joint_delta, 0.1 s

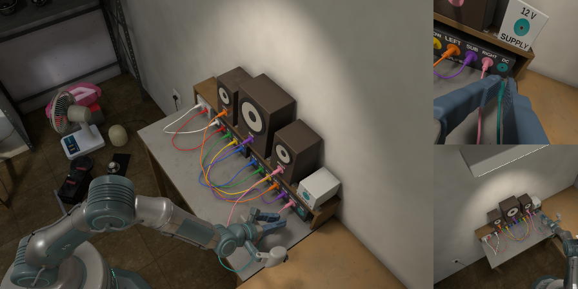R joints 12 39 104 143 34 15, 789 -69 78, 90 16 -40, 23 -97 12, 10. Torso joints 23. Base. Camera 456 -517 1167, 16 60 -78, 95 -30 -3

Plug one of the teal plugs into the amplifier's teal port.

R488549437499496502490 B500500500
